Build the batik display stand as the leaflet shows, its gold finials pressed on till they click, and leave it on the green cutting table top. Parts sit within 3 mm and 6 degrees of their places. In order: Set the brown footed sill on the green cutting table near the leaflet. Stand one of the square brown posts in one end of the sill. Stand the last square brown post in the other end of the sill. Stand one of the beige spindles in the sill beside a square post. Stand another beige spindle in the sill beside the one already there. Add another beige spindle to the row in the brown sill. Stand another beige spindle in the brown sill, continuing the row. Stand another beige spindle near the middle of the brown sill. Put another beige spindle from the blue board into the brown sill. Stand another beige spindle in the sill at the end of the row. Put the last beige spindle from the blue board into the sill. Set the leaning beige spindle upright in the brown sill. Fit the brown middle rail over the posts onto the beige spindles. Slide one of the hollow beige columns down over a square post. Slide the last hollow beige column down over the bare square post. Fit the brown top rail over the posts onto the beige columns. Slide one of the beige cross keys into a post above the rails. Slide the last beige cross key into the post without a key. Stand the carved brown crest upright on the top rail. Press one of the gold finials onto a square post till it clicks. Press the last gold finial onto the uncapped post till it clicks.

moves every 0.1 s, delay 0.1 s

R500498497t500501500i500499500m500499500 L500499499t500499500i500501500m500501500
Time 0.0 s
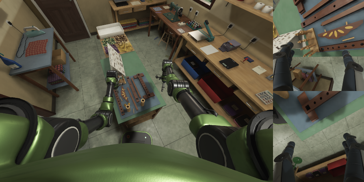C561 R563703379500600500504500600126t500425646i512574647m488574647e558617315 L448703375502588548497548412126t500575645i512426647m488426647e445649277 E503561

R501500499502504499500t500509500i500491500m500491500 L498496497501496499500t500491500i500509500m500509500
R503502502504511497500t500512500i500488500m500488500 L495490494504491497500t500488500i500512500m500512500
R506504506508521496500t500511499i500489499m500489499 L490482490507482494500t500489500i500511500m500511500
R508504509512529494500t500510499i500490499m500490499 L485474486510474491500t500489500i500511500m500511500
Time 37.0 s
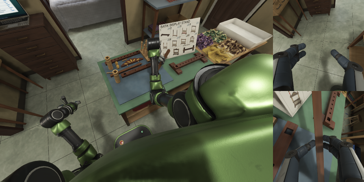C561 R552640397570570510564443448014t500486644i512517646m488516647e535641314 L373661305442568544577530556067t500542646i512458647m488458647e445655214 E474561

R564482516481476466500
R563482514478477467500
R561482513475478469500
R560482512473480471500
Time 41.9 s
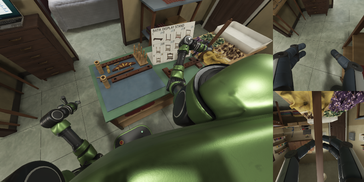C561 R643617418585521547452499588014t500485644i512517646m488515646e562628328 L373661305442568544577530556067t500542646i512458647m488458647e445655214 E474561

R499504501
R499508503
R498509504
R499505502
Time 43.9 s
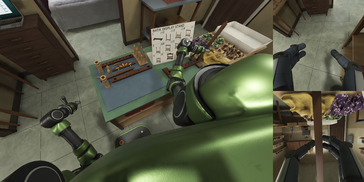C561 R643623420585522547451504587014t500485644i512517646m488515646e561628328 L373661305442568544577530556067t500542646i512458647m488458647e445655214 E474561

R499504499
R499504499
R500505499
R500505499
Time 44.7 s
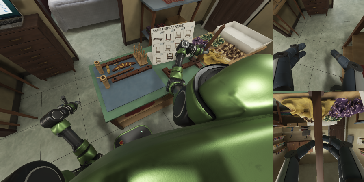C561 R643627420585522547451504587014t500485645i512516646m488515646e561629328 L373661305442568544577530556067t500542646i512458647m488458647e445655214 E474561

R499505499
R499505499
R499505499t500520491i500483493
R500505499
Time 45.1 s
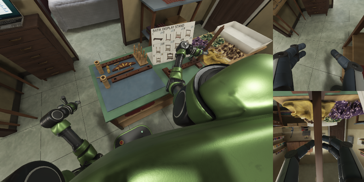C561 R643629420585523547451505587014t500484645i512516645m488514646e561629327 L373661305442568544577530556067t500542646i512458647m488458647e445655214 E474561

hold
hold
R499500498
hold
hold
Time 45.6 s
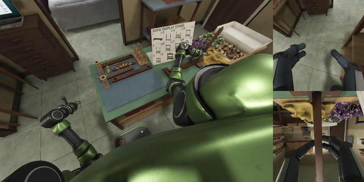C561 R643630420585523547451505587014t500484645i512516645m488514646e561629327 L373661305442568544577530556067t500542646i512458647m488458647e445655214 E474561

hold
Rt500510496i500491497m500490496 L503498504498506504500t500492500i500508500m500508500
R499500498t500499500i500499500m500499500 L507497511496513509500t500488500i500512500m500512500
R498500498t500499500i500501500m500501500 L513495519494522515500t500488500i500512500m500512500
R497499497t500498500i500503500m500503500 L517493525492529519500t500488500i500512500m500512500
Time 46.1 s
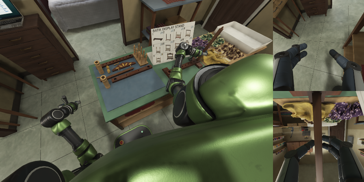C561 R643630420585523547451505587016t500483645i512516646m488515646e561629327 L373660307441567546579534552055t500536646i512464647m488464647e445655215 E474561

R494498496t500497500i500504500m500504500 L520492529491533522500t500496499i500503499m500503499
R490496494t500492500i500508500m500509500 L521491531491535524500t500484495i500512497m500512497
R487494492t500490500i500509500m500510500 L521491532491536524500t500498500i500503500m500503500
R486494492t500493500 L521491531491536524500t500487496i500510498m500510498
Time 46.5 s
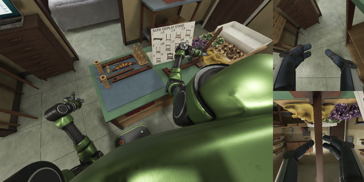C561 R641630419585523547451505587025t500478645i512521646m488520646e560630326 L379658316445559559580556520033t500524644i512474646m488474646e442655218 E474561

R490496493 L521491531492536524500t500503502i500500501m500500501
Ri500501501 L521491531492536525500t500493498i500506499m500506499
L521491532492536525500t500506502i500498501m500498501
L520490532492536525500i500498501
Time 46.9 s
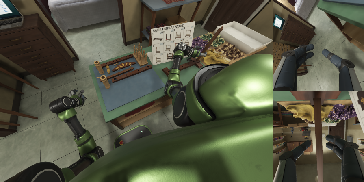C561 R638629417585523547451505587039t500471645i512528646m488527646e559632324 L386655327457552574562576483021t500518644i512480646m488480646e439655224 E474561

L520491531492536525500t500506502
L520491530492536525500
L520490530492536525500
L521490530492536525500
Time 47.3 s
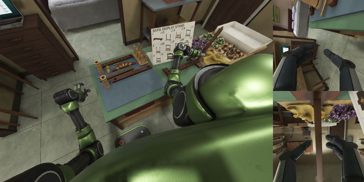C561 R637629417585523547451505587039t500471645i512528647m488527646e558632324 L393652338475549583526586457027t500523645i512479646m488479646e435653232 E474561

L521490530492536524500
L521490530492536524500
L521489529491537524500
L521489528490537523500
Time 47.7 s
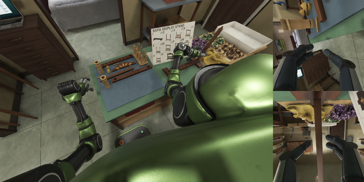C561 R637629417585523547451505587039t500471645i512528647m488527646e558632324 L401649348495553585482583447027t500523645i512479647m488479646e433651242 E474561

L521489526489537523500
L522489526488536522500
L522488524487536522500
L524488523485536521500
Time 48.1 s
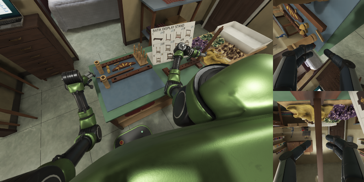C561 R638629417585523547451505587039t500471645i512528647m488527646e558632324 L408646357514564575441566454027t500523645i512479647m488479646e431646254 E474561

L525488521484536520500
L527488519483536520500
L529487517482536519500
L534487514481536519500
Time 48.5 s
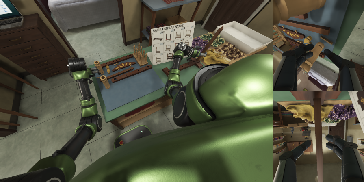C561 R638629417585523547451505587039t500471645i512528647m488527646e558632324 L416643365524581554413543475027t500523645i512479647m488479646e432639268 E474561

L540487511481535520500
L546489509483535520500
L551491510485536520500
L552494513487538519500
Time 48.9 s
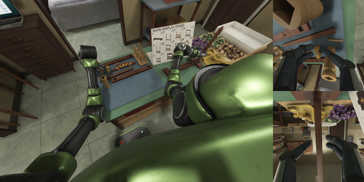C561 R638629417585523547451505587039t500471645i512528647m488527646e558632324 L428640369521594526402520506027t500523645i512479647m488479646e439630280 E474561

L551499516489539518500
L547503519491540516500
L541508520492541515500
L536510519491541514500
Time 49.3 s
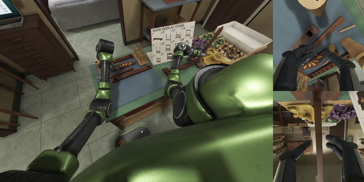C561 R637629417585523547451505587039t500471645i512528647m488527646e558633324 L444639373507600505411504545027t500523645i512479647m488479646e449623286 E474561

L529515516490539515500
L521517512489536514500
L511521506491527512500
L503520502494518508500
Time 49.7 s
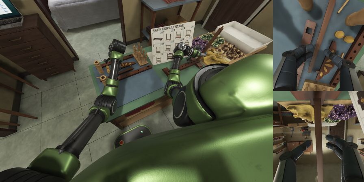C561 R637629417585523547451505587039t500471645i512528647m488527646e558633324 L454643379490599494440499580027t500523645i512479647m488479646e456619289 E474561

L500516499
hold
hold
L499499498500500500500
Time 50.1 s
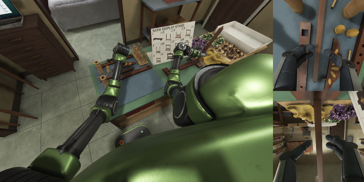C561 R637629417585523547451505587039t500471645i512528647m488527646e558633324 L455649380482598490453500588027t500523645i512479647m488479646e457619288 E474561

hold
hold
L498507498
L497516497
L496523496
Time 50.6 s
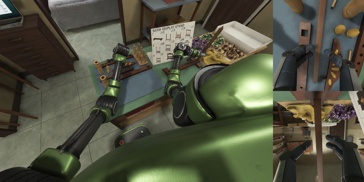C561 R637629417585523547451505587039t500471645i512528647m488527646e558633324 L455650380482598490453500588027t500523645i512479647m488479646e457619288 E474561

L495523496
L496521497
L496518497
L497512497
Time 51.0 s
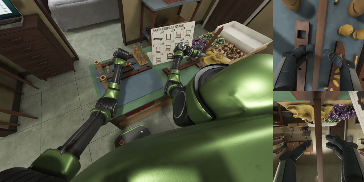C561 R637629417585523547451505587039t500471645i512528647m488527646e558633324 L454658379482598490453500588027t500523645i512479647m488479646e456622286 E474561

hold
L499504497m500496501
Lm500495502
Lm500494502
Lm500493503
Lt500495500i500505500m500501502
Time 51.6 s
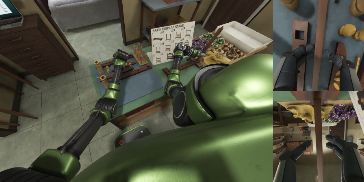C561 R637629417585523547451505587039t500471645i512528647m488527646e558633324 L453659379482598490453500588026t500523645i512479647m488482645e456623286 E474561

Lm500502501
Lt500495500i500505500m500503501
Lt500499500i500505500m500498501
Li500505500
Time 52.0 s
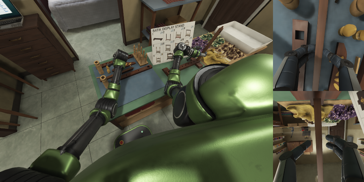C561 R637629417585523547451505587039t500471645i512528647m488527646e558633324 L453660379482598490453500588018t500519646i512483647m488485646e456623286 E474561

Li500505500m500497500
Lt500491497i500505498m500506498
Lt500482493i500511495m500512496
Lt500475488i500516492m500517493
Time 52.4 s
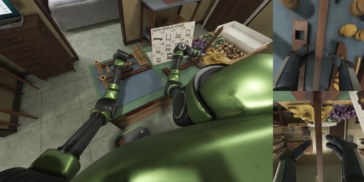C561 R637629417585523547451505587039t500471645i512528647m488527646e558633324 L453660379482598490453500588016t500519645i512486647m488486646e456623286 E474561

Lt500477489i500517492
Lm500517493
Lt500479490
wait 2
R497498487 L500491498501501501500
R496498474 L503481500502502501500
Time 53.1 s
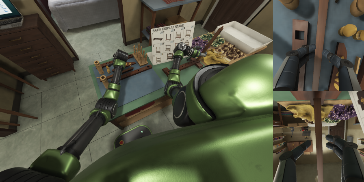C561 R637629417585523547451505587039t500471645i512528647m488527646e558633324 L453660379482598490453500588014t500517644i512486646m488486646e456623286 E474561

R503499456500502499500 L515469505504506502500
R515499446500505499500 L530461511507510501500
R534499444500509499500 L549461516509513499500
R549499450500511500500 L561465519510513495500
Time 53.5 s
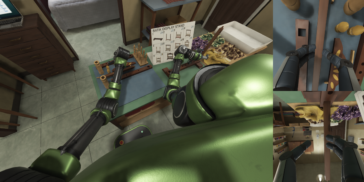C562 R638629406586523546452505588039t500471645i512528647m488527646e558639316 L457652381480598494457497590014t500517644i512486646m488486646e458622286 E474561

R560499458501513500500 L569468520513512490500
R565499464501514500500 L571470519515512485500
R566498468500514500500 L571469516518514480500
R564497471500514500500 L570467512520516475500
